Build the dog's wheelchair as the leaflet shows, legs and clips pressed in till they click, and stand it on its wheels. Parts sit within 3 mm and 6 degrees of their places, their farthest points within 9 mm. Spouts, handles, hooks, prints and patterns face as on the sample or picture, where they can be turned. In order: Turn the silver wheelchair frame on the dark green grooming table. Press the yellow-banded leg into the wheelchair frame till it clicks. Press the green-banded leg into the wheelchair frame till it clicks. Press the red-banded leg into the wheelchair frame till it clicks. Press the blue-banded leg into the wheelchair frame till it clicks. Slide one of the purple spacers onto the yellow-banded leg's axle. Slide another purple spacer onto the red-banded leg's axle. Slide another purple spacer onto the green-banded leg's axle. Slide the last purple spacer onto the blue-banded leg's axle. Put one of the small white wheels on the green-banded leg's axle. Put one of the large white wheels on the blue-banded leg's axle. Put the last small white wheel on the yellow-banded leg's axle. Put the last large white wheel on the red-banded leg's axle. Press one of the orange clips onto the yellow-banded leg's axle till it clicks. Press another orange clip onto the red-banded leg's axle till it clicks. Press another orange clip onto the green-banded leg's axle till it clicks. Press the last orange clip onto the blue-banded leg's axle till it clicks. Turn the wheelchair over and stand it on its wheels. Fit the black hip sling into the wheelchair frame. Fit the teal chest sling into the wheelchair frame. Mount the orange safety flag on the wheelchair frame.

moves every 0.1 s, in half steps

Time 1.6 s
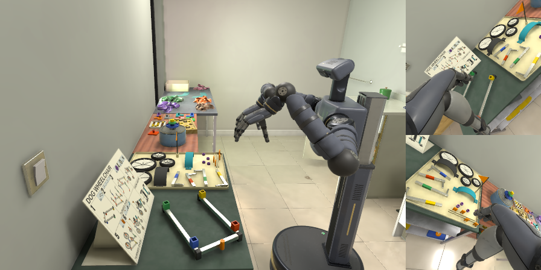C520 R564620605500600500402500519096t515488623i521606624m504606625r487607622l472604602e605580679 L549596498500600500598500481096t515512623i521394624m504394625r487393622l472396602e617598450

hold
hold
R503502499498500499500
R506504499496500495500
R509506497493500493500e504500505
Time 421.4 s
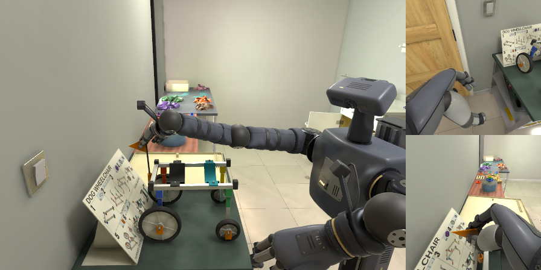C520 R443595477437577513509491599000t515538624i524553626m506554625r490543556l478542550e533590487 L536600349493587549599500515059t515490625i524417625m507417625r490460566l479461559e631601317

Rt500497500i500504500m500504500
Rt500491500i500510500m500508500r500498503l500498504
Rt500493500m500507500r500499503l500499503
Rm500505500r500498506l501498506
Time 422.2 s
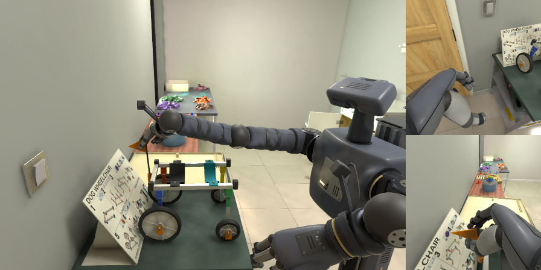C520 R443595477437577513509491599018t515530624i524564626m506563625r490541563l478540556e533590487 L536600349493587549599500515059t515490625i524417625m507417625r490460566l479461559e631601317

Rr500500502
Rr500500502l500500502
hold
Rl501500501
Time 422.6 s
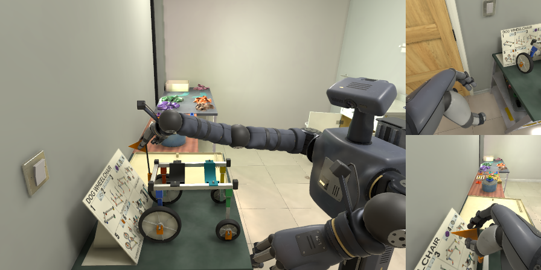C520 R443595477437577513509491599018t515530624i524564626m506563625r490541565l478540559e533590487 L536600349493587549599500515059t515490625i524417625m507417625r490460566l479461559e631601317

hold
hold
hold
hold
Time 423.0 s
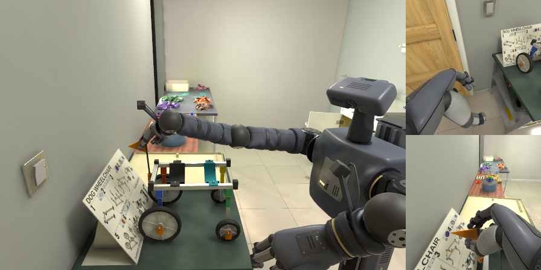C520 R443595477437577513509491599018t515530624i524564626m506563625r490541566l479540559e533590487 L536600349493587549599500515059t515490625i524417625m507417625r490460566l479461559e631601317

hold
R506494499t500498500i500502500m500503500
R514486497t500489500i500511500m500511500
R521474497t500488500i500511500m500512500
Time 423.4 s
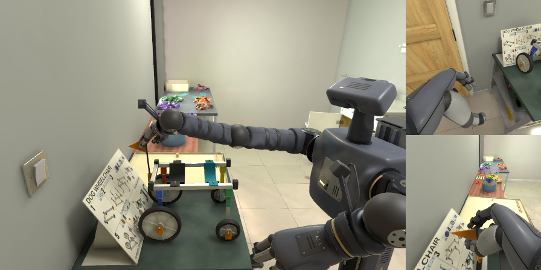C520 R444593476437577513509491599024t515527624i524567626m506567625r490541566l479540559e532590488 L536600349493587549599500515059t515490625i524417625m507417625r490460566l479461559e631601317

R527466496
R525466495
R522470493e502464511
R519472494e509442523
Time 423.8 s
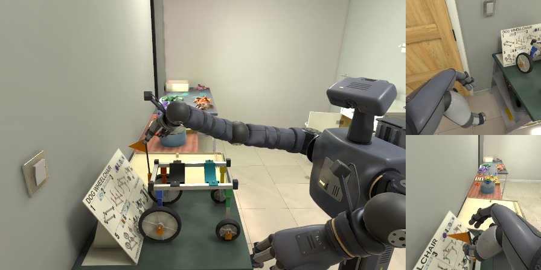C520 R450586475437577513509491599042t515518624i524575626m506575625r490541566l479540559e533586491 L536600349493587549599500515059t515490625i524417625m507417625r490460566l479461559e631601317

R520470499e512432525
R528456498e521424519
R541438494499500497500e529418510
R546432493e535422502
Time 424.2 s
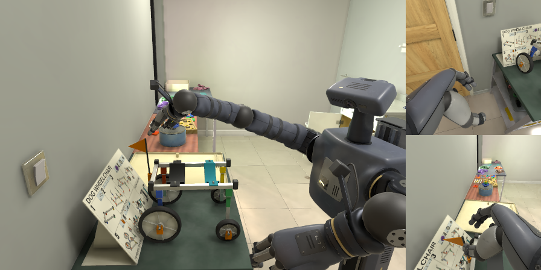C520 R456576474437577513509490599042t515518624i524575626m506576625r490541566l479540559e537570495 L536600349493587549599500515059t515490625i524417625m507417625r490460566l479461559e631601317

R543434490e536434498 L503500499
R532450493e528454495
R519470496e519472494
R508488498e509488497
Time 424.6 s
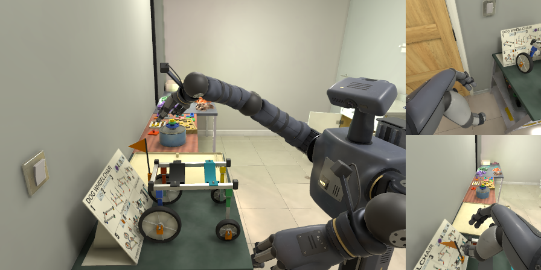C520 R463565472438577513509491599042t515518624i524575626m506576625r490541566l479540559e543559494 L537600349493587549599500515059t515490625i524417625m507417625r490460566l479461559e632601317

hold
hold
hold
hold
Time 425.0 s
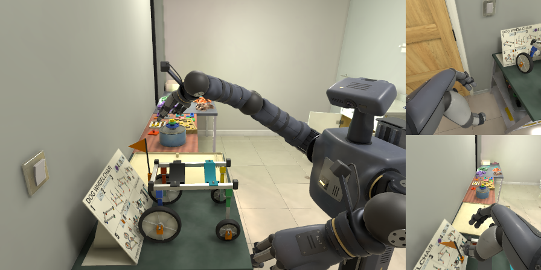C520 R464565472438577513509491599042t515518624i524575626m506576625r490541566l479540559e543558494 L536600349493587549599500515059t515490625i524417625m507417625r490460566l479461559e631601317

hold
hold
hold
hold
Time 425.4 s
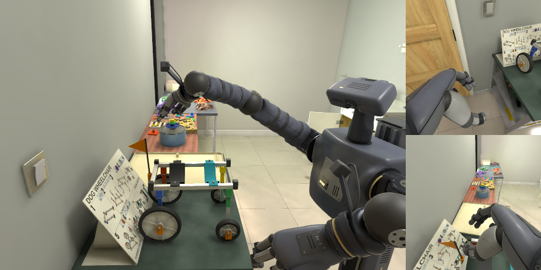C520 R464565472438577513509491599042t515518624i524575626m506576625r490541566l479540559e543558494 L536600349493587549599500515059t515490625i524417625m507417625r490460566l479461559e631601317

done
